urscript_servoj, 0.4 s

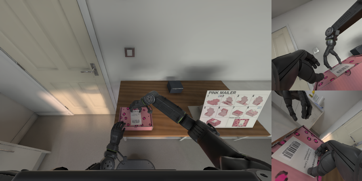R joints 35 22 -54 88 65 -63 -42, 462 0 952, 0 2 -100, 10 99 2, 45, tips 13 10 105, 18 68 105, 3 68 106, -11 69 102, -23 71 91. L joints -23 33 -47 115 75 43 -57, 335 75 987, 77 -29 -57, -59 0 -80, 23, tips 13 -21 105, 18 -57 106, 3 -57 105, -10 -57 102, -23 -58 92. Torso joints 903. Base. Head 0 49. Camera 128 1 1570, 66 0 -75, 0 -100 0
servoj([0.6137, 0.3858, -0.9481, 1.5294, 1.1296, -1.1027, -0.7340]) # right
rq_move(113) # right
set_thumb([0.013, 0.010, 0.105]) # right
set_index([0.018, 0.068, 0.105]) # right
set_middle([0.003, 0.068, 0.106]) # right
set_ring([-0.011, 0.069, 0.102]) # right
set_little([-0.023, 0.071, 0.091]) # right
servoj([-0.4066, 0.5781, -0.8143, 2.0124, 1.3070, 0.7510, -0.9933]) # left
rq_move(182) # left
set_thumb([0.013, -0.021, 0.105]) # left
set_index([0.018, -0.057, 0.106]) # left
set_middle([0.003, -0.057, 0.105]) # left
set_ring([-0.010, -0.057, 0.102]) # left
set_little([-0.023, -0.058, 0.092]) # left
set_torso([0.903])
set_base([0.000, 0.000, 0.0000])
set_head([-0.0007, 0.8516])

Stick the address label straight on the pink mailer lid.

servoj([0.6085, 0.3861, -0.9459, 1.5199, 1.1381, -1.0947, -0.7491]) # right
set_thumb([0.011, 0.010, 0.104]) # right
set_middle([0.003, 0.068, 0.105]) # right
servoj([-0.4273, 0.8572, -0.6717, 2.2677, 1.8497, 0.5014, -1.4215]) # left
set_thumb([0.013, -0.022, 0.105]) # left
set_index([0.017, -0.057, 0.106]) # left
set_middle([0.003, -0.058, 0.105]) # left
set_little([-0.024, -0.059, 0.092]) # left
set_torso([0.901])
